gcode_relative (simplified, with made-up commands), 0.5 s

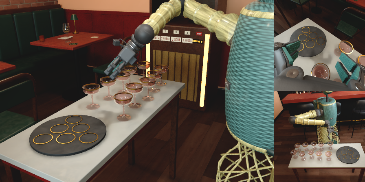R 663 -208 244, 67 12 -73, 5 -99 -12, 112. Base. Camera 464 916 621, 7 -92 -38, -100 -6 -2

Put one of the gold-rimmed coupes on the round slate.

G91 G1 X-50.5 Y-26.6 Z-38.7 A-6.3 B16.1 C0.7 S111.9
